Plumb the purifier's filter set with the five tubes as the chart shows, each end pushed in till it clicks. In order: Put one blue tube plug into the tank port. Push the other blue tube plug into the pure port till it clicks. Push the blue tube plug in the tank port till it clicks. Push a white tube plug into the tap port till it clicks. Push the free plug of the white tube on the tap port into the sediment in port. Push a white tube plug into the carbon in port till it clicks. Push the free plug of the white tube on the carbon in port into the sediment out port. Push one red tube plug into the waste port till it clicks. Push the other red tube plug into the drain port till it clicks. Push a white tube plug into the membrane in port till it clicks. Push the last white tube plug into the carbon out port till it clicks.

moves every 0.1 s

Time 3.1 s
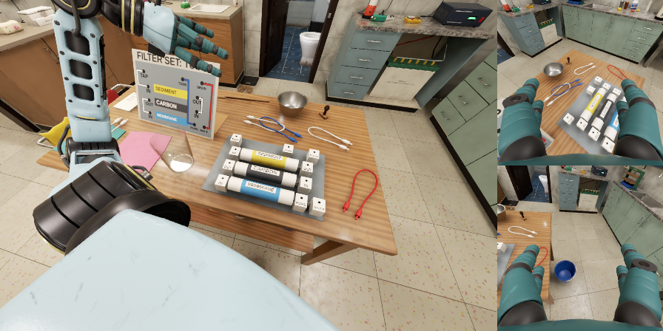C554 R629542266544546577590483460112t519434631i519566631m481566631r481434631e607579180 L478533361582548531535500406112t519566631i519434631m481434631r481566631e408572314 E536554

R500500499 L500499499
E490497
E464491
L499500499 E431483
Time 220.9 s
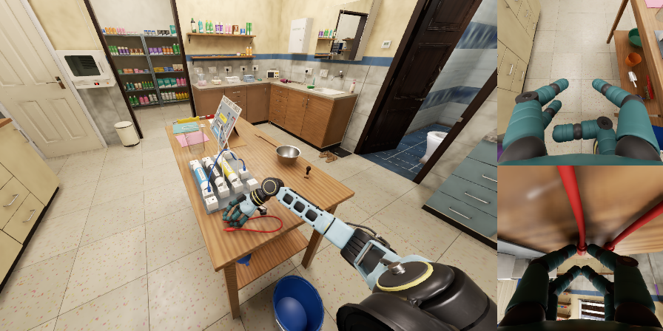C535 R480631354426567491513500401013t518488632i519517632m481509631r481494631e574600306 L359560289467574558587500549032t519524631i519476631m481463631r481478584e382546186 E471535

Rt500506498i500490497m500492497r500507497
Rt500516492i500474488m500478487r500522486
Rt500525485i500461476m500467475r500534474
Rt500526484i500459473m500464472r500536471
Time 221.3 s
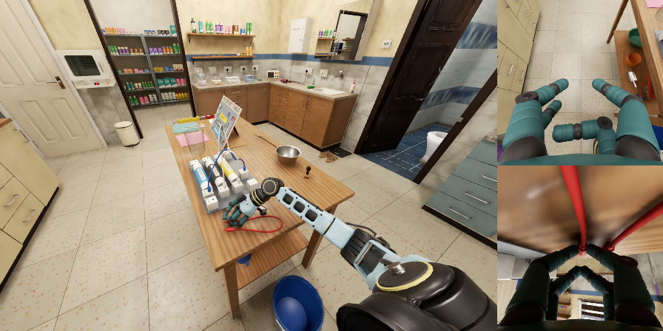C535 R480631354426567491513500401007t518492630i519516631m481506630r481496630e574600306 L359560289467574558587500549032t519524631i519476631m481463631r481478584e382546186 E471535

Rt500524485m500465472r500535471
Ri500460473
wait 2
Rt500522488m500500498r500507495
Rm500509501r500513493
Rm500509501r500514492
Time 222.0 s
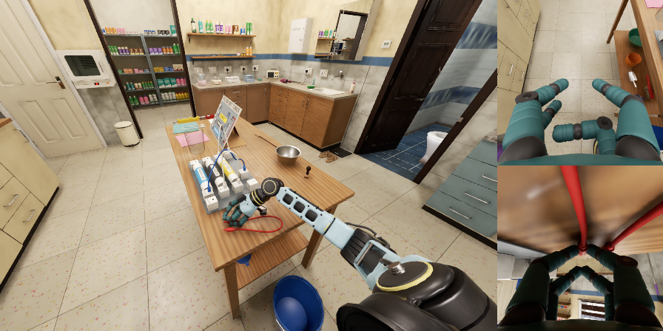C535 R480631354426567491513500401007t518492630i519515631m481510631r481498629e574600306 L359560289467574558587500549032t519524631i519476631m481463631r481478584e382546186 E471535

Rm500510501r500514492
Rm500510500r500511492
Rm500510500r500508493
Rm500510500r500506494
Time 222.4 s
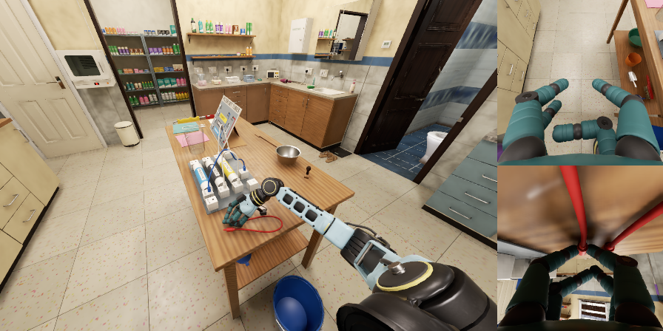C535 R480631354426567491513500401007t518492630i519515631m481524632r481512620e575600305 L359560289467574558587500549032t519524631i519476631m481463631r481478584e382546186 E471535

Rm500511499r500504494
hold
hold
hold
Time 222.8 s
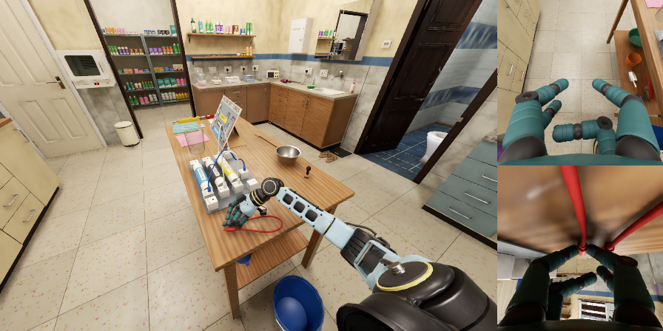C535 R480631354426567491513500401007t518492630i519515631m481534631r481516614e575600305 L359560289467574558587500549032t519524631i519476631m481463631r481478584e382546186 E471535

hold
R501485501
R501468501
R501448500
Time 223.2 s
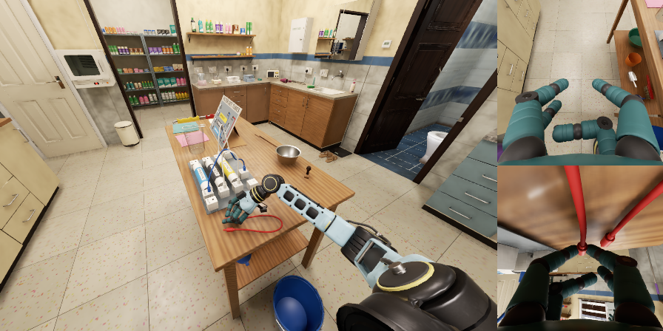C535 R480625354426567491512500401007t518491630i519515631m481535631r481516614e575599306 L359560289467574558587501549032t519524631i519476631m481463631r481478584e382546185 E471535

R501437498
R501430499498501501500
R500429499496502503500
R500429500493505505500
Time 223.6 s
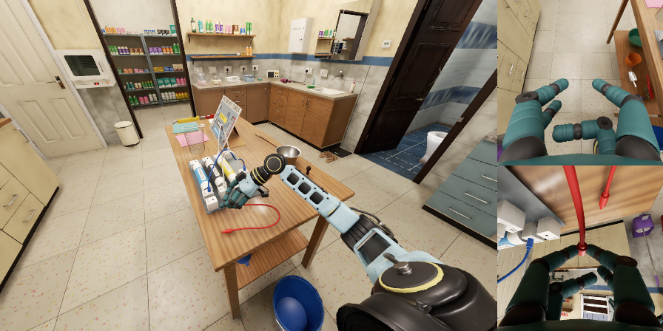C535 R480603354425566491511498401007t518491630i519515631m481535631r481516614e575593311 L359560289467574558587501549032t519524631i519476631m481463631r481478584e382546185 E471535

R500429500491508507500
R500429500487511509500
R499429500485514511500
R499430500482516512500
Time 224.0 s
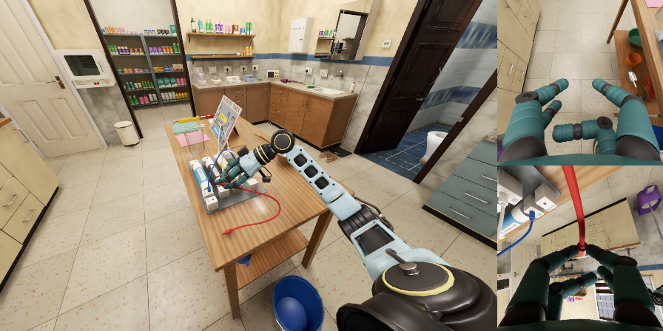C535 R479579355418557493498484401007t518491630i519515631m481535631r481516614e574588315 L359560289467574558587501549032t519524631i519476631m481463631r481478584e382546185 E471535

R499430501480518514500
R498430502478519515500
R498430502477520516500
R497432502476521516500
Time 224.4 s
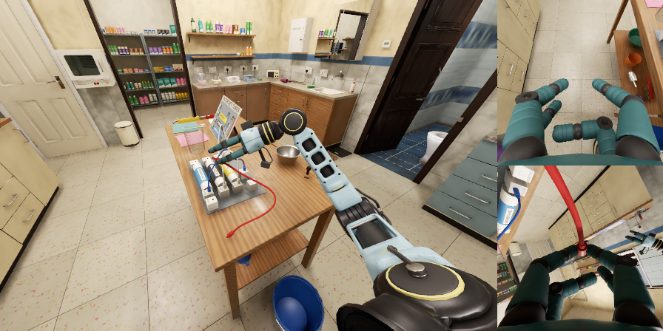C535 R478556356409542499481458411007t518491630i519515631m481535631r481516614e572584319 L359560289467574558587501549032t519524631i519476631m481463631r481478584e382546185 E471535

R497434502476523517500
R496438502475523518500
R496441502475523518500
R496445503475523518500
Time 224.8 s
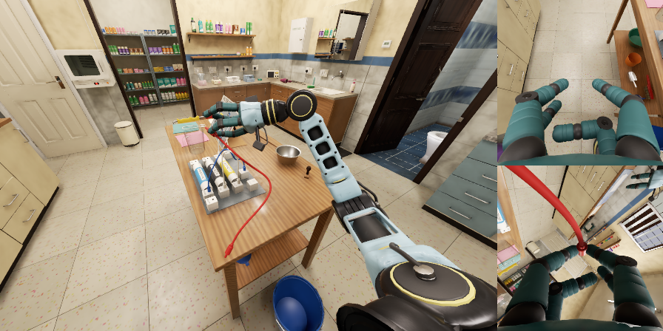C535 R476535357405527515471431434007t518491630i519515631m481535631r481516614e569580322 L359560289467574558587501549032t519524631i519476631m481463631r481478584e382546185 E471535

R495448503475523518500
R494453504475524518500
R493457504474524518500
R493462505474524518500
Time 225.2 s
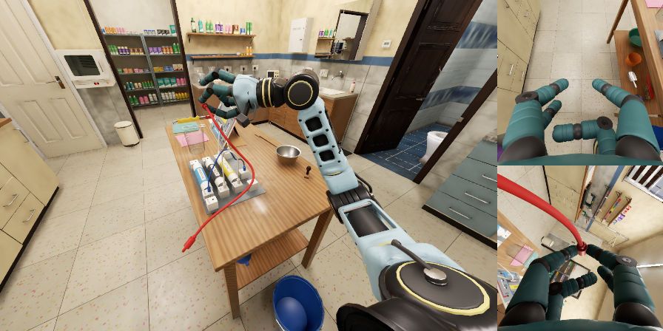C535 R474519359407516534472410466007t518491630i519515631m481535631r481516614e565575325 L359560289467574558587501549032t519524631i519476631m481463631r481478584e382546185 E471535

R492468505475523518500
R492475506475523518500
R491482507475524518500
R490491507475524518500
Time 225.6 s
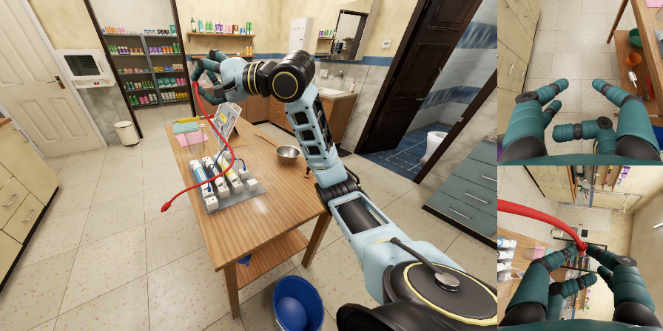C535 R471511362417512554486401500007t518491630i519514631m481535631r481516614e557571328 L359560289467574558587501549032t519524631i519476631m481463631r481478584e382546185 E471535

R490500508475524518500
R490510507475524518500
R491518507475524518500
R491526507475524517500
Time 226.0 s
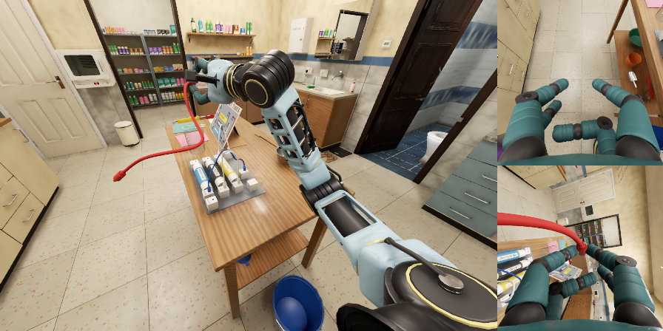C535 R468514365431515571509405529007t518491630i519514631m481535631r481516614e548571328 L359560289467574558587501549032t519524631i519476631m481463631r481478584e382546185 E471535

R492533507474524517500
R492539506474524517500
R493543505474524517500
R493548505474524516500
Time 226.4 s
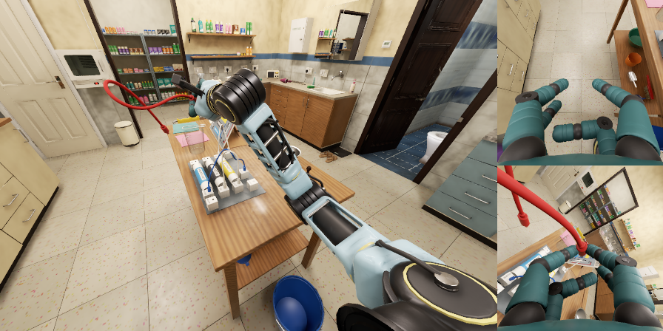C535 R465527368447526581537421549007t518491630i519514631m481535631r481516614e538575325 L359560289467574558587501549032t519524631i519476631m481463631r481478584e382546185 E471535

R494552505474523516500
R495557505474523516500
R495560504474524516500e481523483
R496564504475524516500e483523482
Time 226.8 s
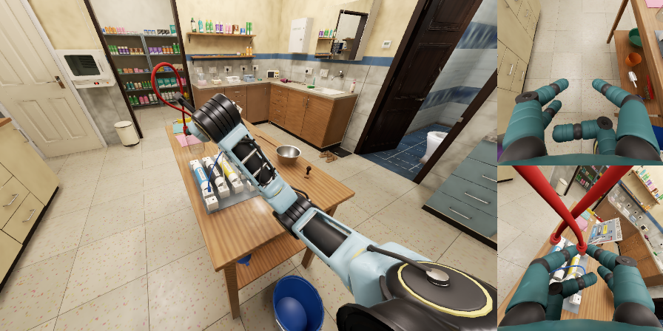C535 R463546370463543582563447556007t518491630i519514631m481535631r481516614e531582320 L359560289467574558587500549032t519524631i519476631m481463631r481478584e382546185 E471535

R496566503475523516500e485525480
R497568503476522516500e488526478
R498569503477521515500
R499569502479520514500
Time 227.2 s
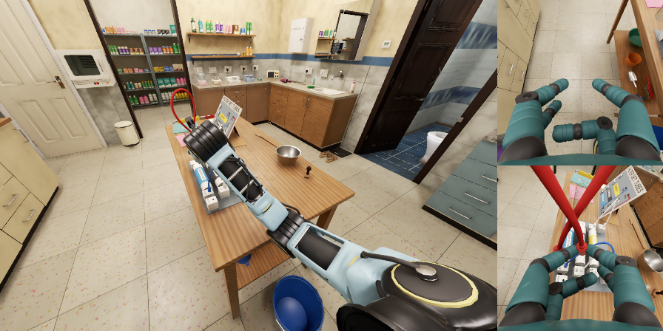C535 R462569371474559576584475548007t518491630i519514631m481535631r481516614e527591313 L359560289467574558587500549032t519524631i519476631m481463631r481478584e382546185 E471535

R499570502480518513500
R499569501483516511500
R500570501485514510500e502522479
R501569501488511508500e507522481
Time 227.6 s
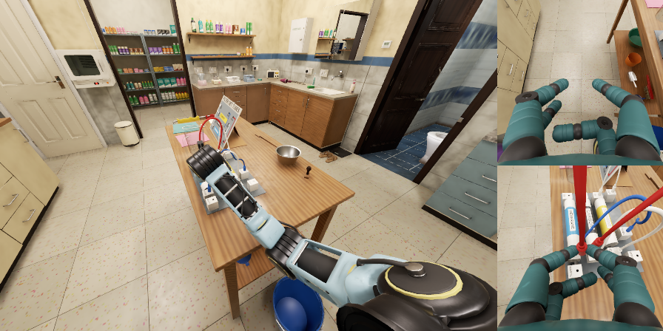C535 R461593372479571567594494535007t518491630i519514631m481535631r481516614e526599305 L359560289467574558587500549032t519524631i519476631m481463631r481478584e382546185 E471535

R501567501491508506500e510520482
R501557500
R501545499
R502528499
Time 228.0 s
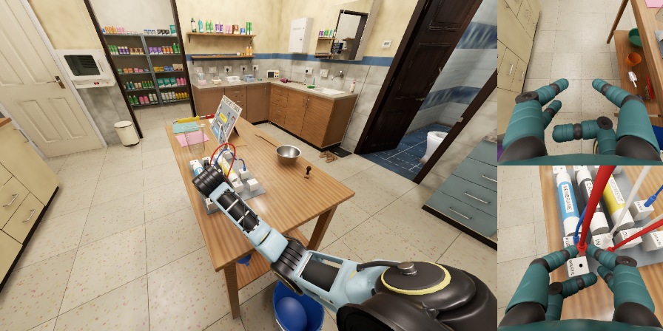C535 R461611372480574564595500530007t518491630i519514631m481535631r481516614e529605300 L359560289467574558587500549032t519524631i519476631m481463631r481478584e382546185 E471535

R502514499
hold
hold
hold
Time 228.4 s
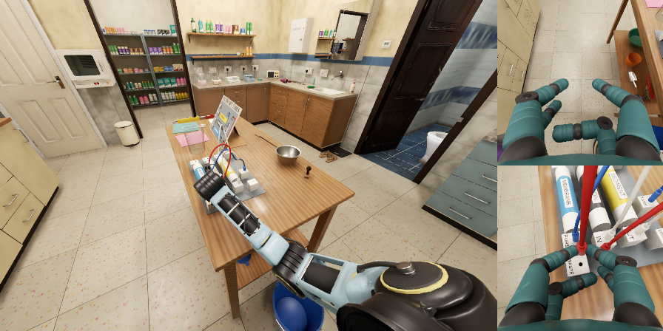C535 R461614372480574564595500530007t518491630i519514631m481535631r481516614e530607299 L359560289467574558587500549032t519524631i519476631m481463631r481478584e382546185 E471535

hold
hold
hold
hold
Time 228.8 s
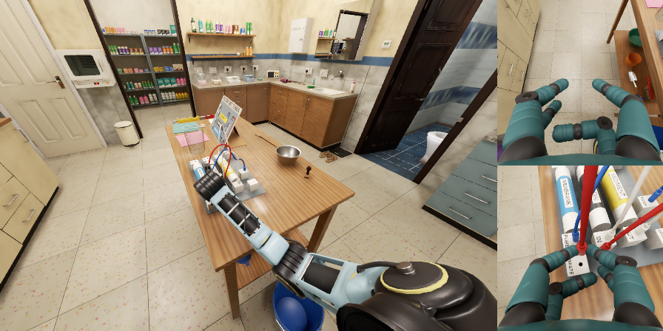C535 R461613372480574564595500530007t518491630i519514631m481535631r481516614e530607299 L359560289467574558587500549032t519524631i519476631m481463631r481478584e382546185 E471535

hold
hold
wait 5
R502502498
R502503496500500501500
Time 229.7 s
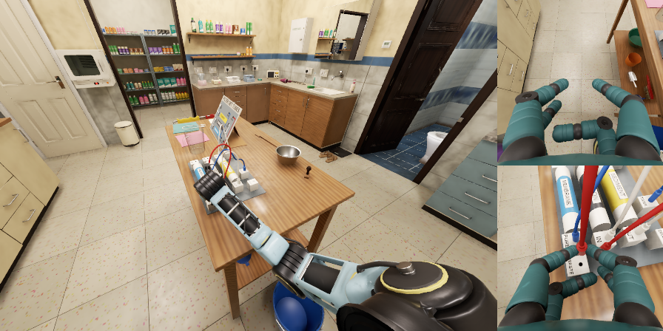C535 R461614372480574564595500530007t518491630i519514631m481535631r481516614e530607298 L359560289467574558587500549032t519524631i519476631m481463631r481478584e382546185 E471535

R503505495
R503505495500500502500
R503505495
R502505495
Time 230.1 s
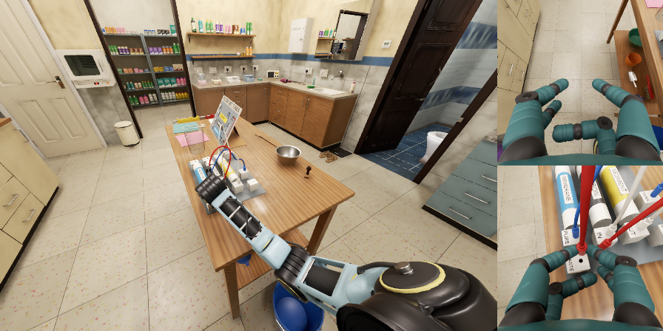C535 R462615370479574564595502530007t518491630i519514631m481535631r481516614e531608297 L359560289467574558587500549032t519524631i519476631m481463631r481478584e382546185 E471535

R502505494500500501500
R502505494500500502500
R502505494
R502505496
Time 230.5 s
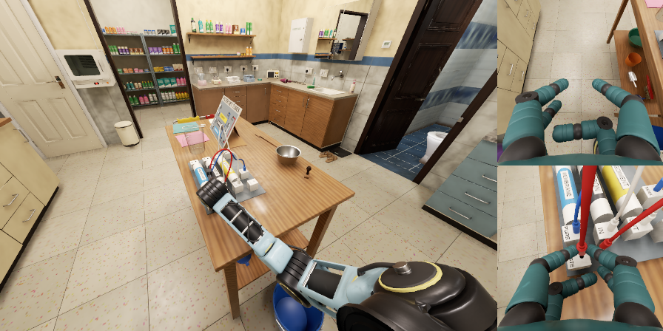C535 R462617369477574564595503530007t518491630i519514631m481535631r481516614e533610295 L359560289467574558587500549032t519524631i519476631m481463631r481478584e382546185 E471535

R502506498
R501507499
R501507500
R501507500
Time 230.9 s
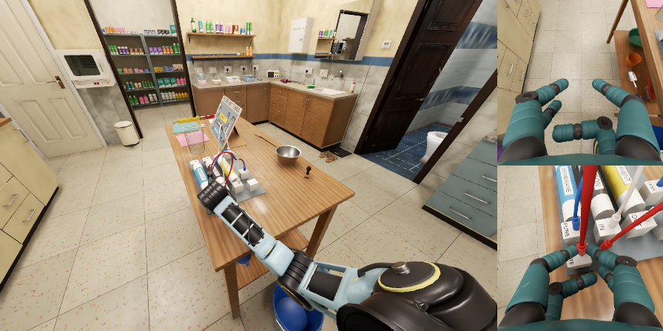C535 R462620368477573564595503530007t518491630i519514631m481535631r481516614e533610294 L359560289467574558587500549032t519524631i519476631m481463631r481478584e382546185 E471535

R501507500
R501507500
R501507500
R501508500
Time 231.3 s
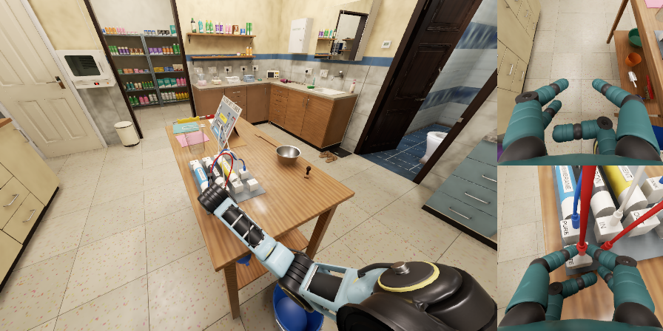C535 R462621368477573564595503530007t518491630i519514631m481535631r481516614e533611294 L359560289467574558587500549032t519524631i519476631m481463631r481478584e382546186 E471535

R501509501
R501509500
R501510500
R501511501
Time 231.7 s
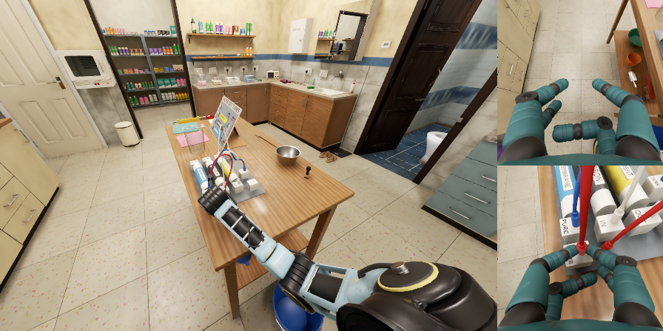C535 R462623369477573565595503530007t518491630i519514631m481535631r481516614e534611294 L359560289467574558587500549032t519524631i519476631m481463631r481478584e382546186 E471535

R501512501
R501513501
R501512501
R501513501
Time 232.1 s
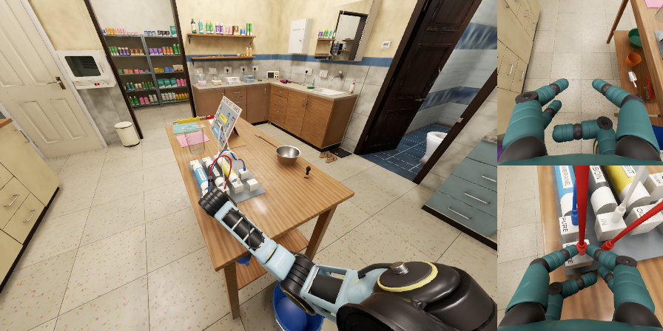C535 R462624369477572565595503530007t518491630i519514631m481535631r481516614e534612294 L359560289467574558587500549032t519524631i519476631m481463631r481478584e382546187 E471535

R501500501500500500500
R501500501498500500500
hold
hold
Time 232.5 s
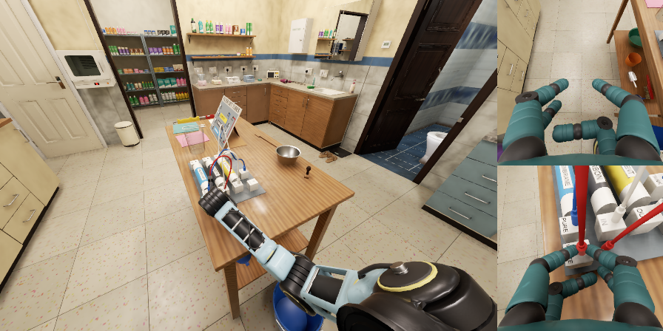C535 R462624368477572565595504530007t518491630i519514631m481535631r481516614e534612293 L359560289467574558587500549032t519524631i519476631m481463631r481478584e382546186 E471535

hold
hold
R501504501
R501506501
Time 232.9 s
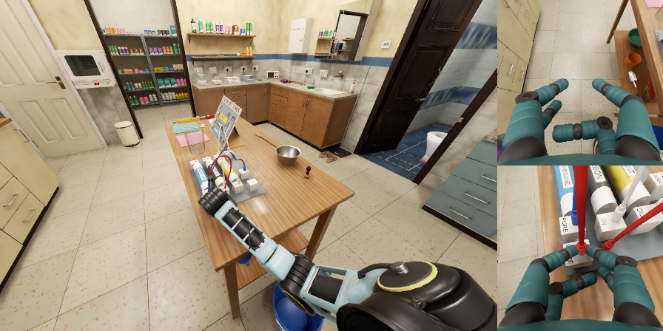C535 R462624369477572565595504530007t518491630i519514631m481535631r481516614e534612293 L359560289467574558587500549032t519524631i519476631m481463631r481478584e382546186 E471535

hold
R501505501
R501501501498500499500
R501497501
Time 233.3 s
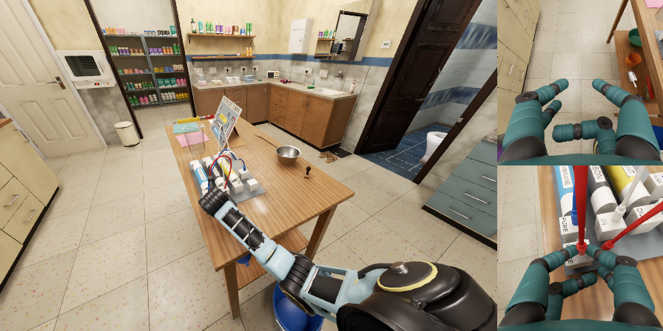C535 R462624369477573565595504530007t518491630i519514631m481535631r481516614e534612293 L359560289467574558587500549032t519524631i519476631m481463631r481478584e382546186 E471535

R501496501
hold
hold
hold
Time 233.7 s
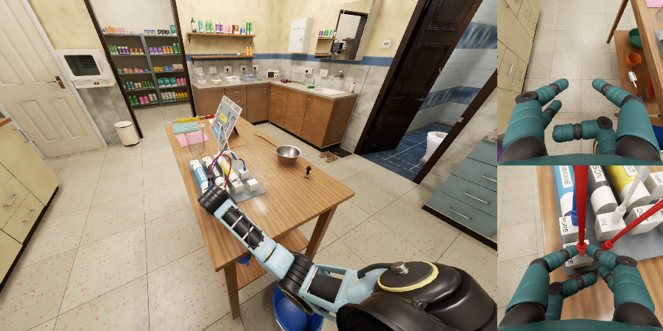C535 R462623368477574564595503530007t518491630i519514631m481535631r481516614e534611293 L359560289467574558587500549032t519524631i519476631m481463631r481478584e382546185 E471535

hold
Rt500508495i500478488m500502500r500503494
Rt500487499i500508499
Rt500489497i500507498
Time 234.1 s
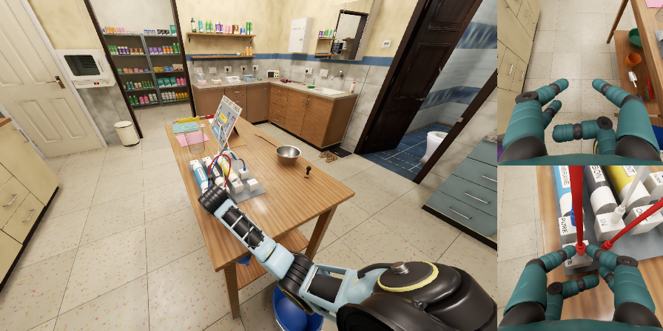C535 R462623368477574564595504530015t518485629i519516630m481536631r481518609e533611293 L359560289467574558587500549032t519524631i519476631m481463631r481478584e382546185 E471535

Rt500489498i500507499r500502495
Rt500491501i500509501r500502495
Rt501496503i500505502r500501495
Rr500501494
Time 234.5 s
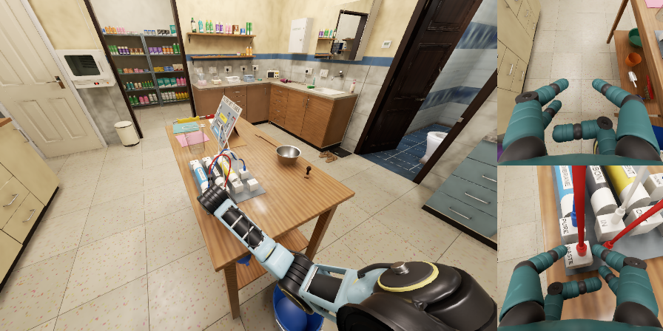C535 R462623368477574564595503530033t518475630i519524630m481537631r481520604e533611293 L359560289467574558587500549032t519524631i519476631m481463631r481478584e382546185 E471535

Ri500500501r500501495
Rr500501494
Rr500501494
Rr500501494
Rr500500494
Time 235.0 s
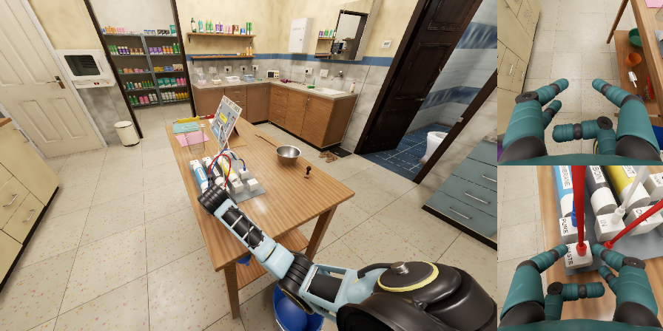C535 R462623368477574564595503530032t519476631i519524631m481537631r481522595e533611293 L359560289467574558587500549032t519524631i519476631m481463631r481478584e382546185 E471535

Rr500500494
Rr500500494
R504495494t500504500i500496500m500488500r500466536
R508485484500499500500r500458540
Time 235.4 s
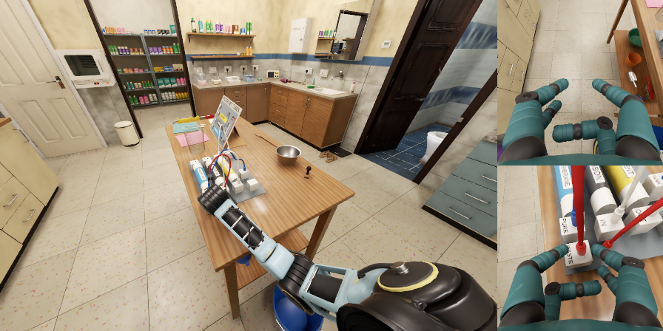C535 R463622367477574564595503530029t519478631i519522631m481532631r481511611e534611293 L359560289467574558587500549032t519524631i519476631m481463631r481478584e382546185 E471535

R519480480499493499500m500488500r500462532
R534482484498482498500i500497499m500498499r500480511
R543490495497473496500t500506498i500491497m500494498r500500501e547503507
R545498509497468495500t500501500i500499500m500498500r500498501
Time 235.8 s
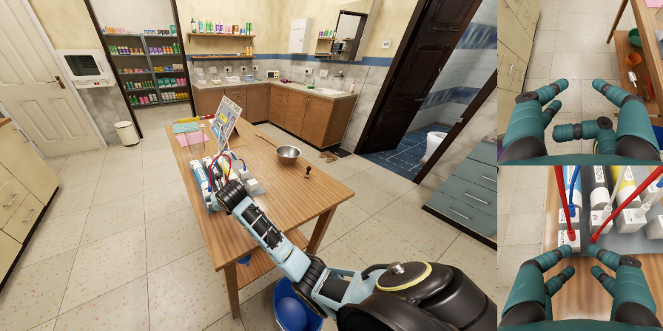C535 R473617363467576557587502549018t519482630i519516630m481523630r481485630e542614292 L359560289467574558587500549032t519524631i519476631m481463631r481478584e382546186 E471535

R538502517498469496500t500504499i500494499m500492499r500504499
R530505519498473497500t500498501i500504502m500497501r500495502
R520504516498480498500t500498501i500504501r500495501
hold
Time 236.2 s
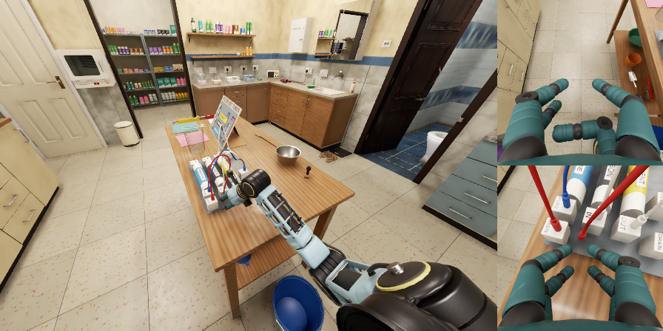C535 R481619369455578543570500572021t519481631i519518631m481520631r481482631e554611297 L359560289467574558587500549032t519524631i519476631m481463631r481478584e382546185 E471535

R506500504
hold
hold
hold
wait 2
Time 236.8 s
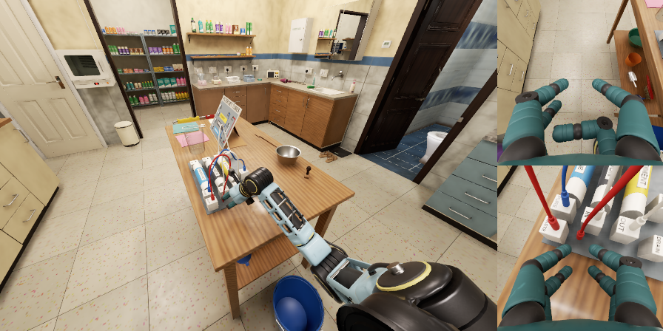C535 R482619369455579542568500573023t519480631i519520631m481520631r481480631e555611298 L359560289467574558587500549032t519524631i519476631m481463631r481478584e382546185 E471535

R495508507
R489517514
R485523518
R486523517
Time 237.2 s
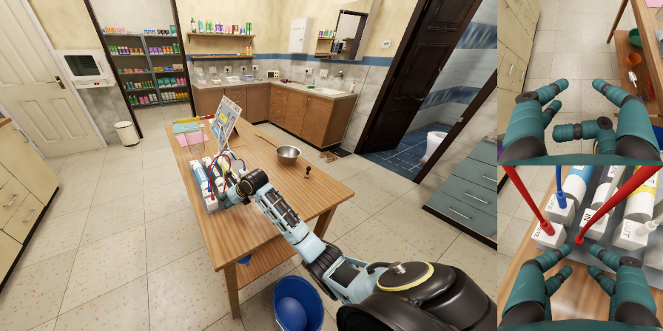C535 R478625374455579542568500573023t519480631i519520631m481520631r481480631e553610299 L359560289467574558587501549032t519524631i519476631m481463631r481478584e382546185 E471535

R489520513501500500500
R492515509
R495509505
R498504502
